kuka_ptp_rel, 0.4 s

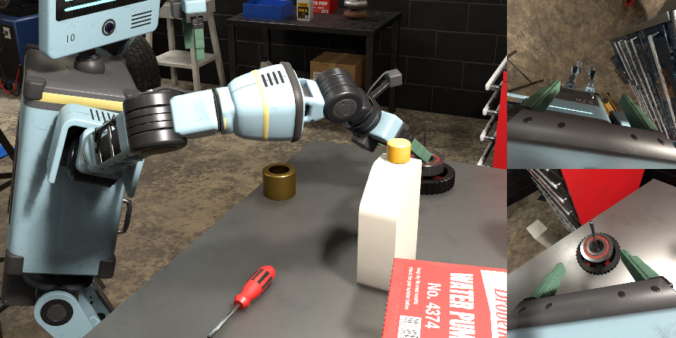R joints -6 123 17 74 -36 47 -32, 580 -529 83, 72 23 -66, 31 -95 2, 103. L joints 154 3 -82 77 -43 107 -95, 297 -43 188, 0 0 -100, 0 -100 0, 110. Torso joints 485. Camera -9 -1593 590, 25 88 -41, 96 -29 -4

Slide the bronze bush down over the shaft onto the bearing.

R: PTP_REL {A1 20.57, A2 -8.87, A3 -6.52, A4 9.05, A5 -5.08, A6 15.90, A7 -5.15}
R: GRIP(107.5)
L: PTP_REL {A1 -0.04, A2 0.02, A3 -0.02, A4 -0.03, A5 -0.03, A6 0.02, A7 -0.06}
